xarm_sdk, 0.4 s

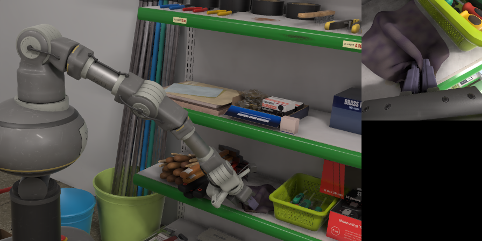R 736 -47 473, 65 31 -70, 43 -90 -1, 9. Camera 187 -1612 1293, 17 94 -31, 99 -16 5
arm.set_servo_cartesian([735.6, -46.5, 473.4, -179.4, -45.8, 24.8])
arm.set_gripper_position(79)

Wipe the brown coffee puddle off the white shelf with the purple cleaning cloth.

arm.set_servo_cartesian([706.3, -17.4, 470.8, -179.3, -45.7, 31.0])
arm.set_gripper_position(40)
